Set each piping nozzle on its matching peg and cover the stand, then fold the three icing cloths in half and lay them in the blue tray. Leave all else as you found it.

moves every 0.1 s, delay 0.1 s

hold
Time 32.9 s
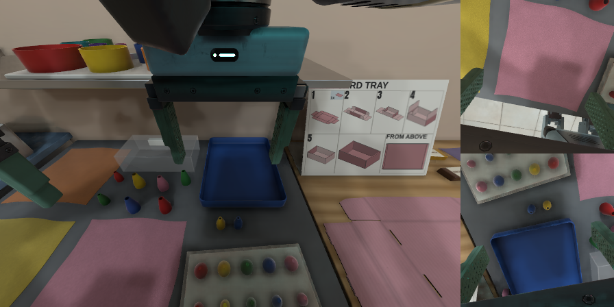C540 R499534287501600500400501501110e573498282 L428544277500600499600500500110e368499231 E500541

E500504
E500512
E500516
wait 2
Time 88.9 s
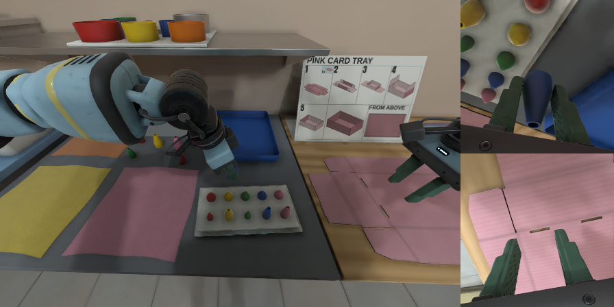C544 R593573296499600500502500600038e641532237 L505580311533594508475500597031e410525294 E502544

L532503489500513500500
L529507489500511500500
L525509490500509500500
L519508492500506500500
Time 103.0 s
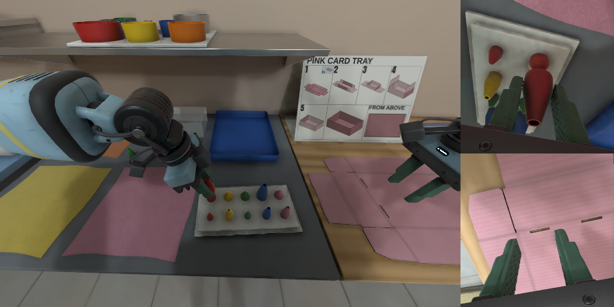C544 R593574296499600500502500600038e641532237 L487584303534594502496500600031e393528286 E502544

L500505500
L500505500
L500505501
L500506500
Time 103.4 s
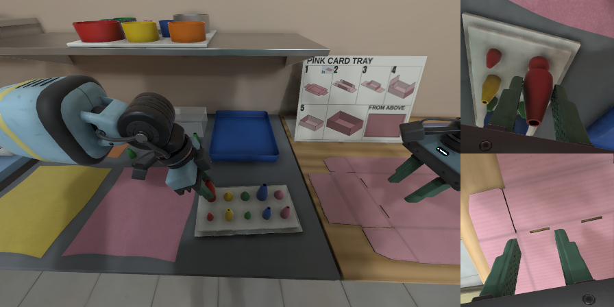C544 R593574296499600500502500600038e641532237 L488586303534594502496500600031e393529286 E502544

L500506500
L500506500
L500505500
L500505500
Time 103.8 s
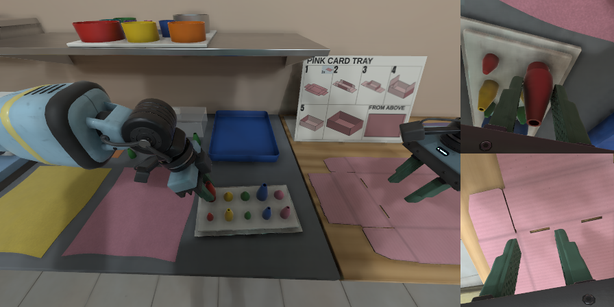C544 R593574296499600500502500600038e641532237 L488589303534594502496500600031e393530287 E502544

L500506500
L500506500
L499506500
L499505501
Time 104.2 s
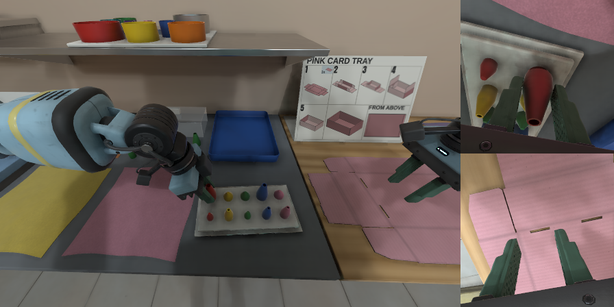C544 R593574296499600500502500600038e641532237 L488591303534594502496500600031e393532287 E502544

L499504501
hold
hold
hold
L499501501500500500512
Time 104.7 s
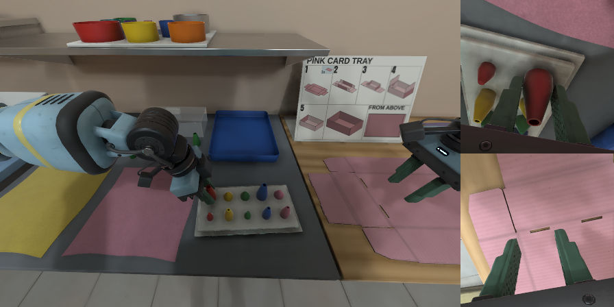C544 R593574296499600500502500600038e641532237 L488592303534594501496500600031e393532287 E502544

hold
hold
hold
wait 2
L500490500
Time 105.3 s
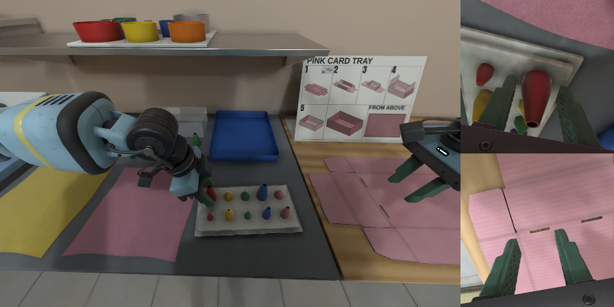C544 R593574296499600500502500600038e641532237 L487592303534594501496500600043e393532287 E502544

L499480500
L499473500e498485496
L498471500500499500500e500484496
L496478503500495500500e497487495
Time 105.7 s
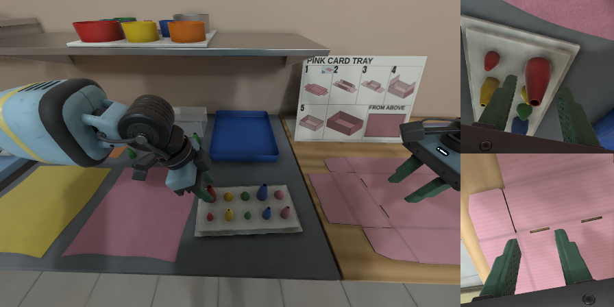C544 R593573296499600500502500600038e641532237 L487583303534594502496500600043e392526285 E502544

L494489506500490500500
L493496509500487500500
L492497512499485500500
L490497516500485500500
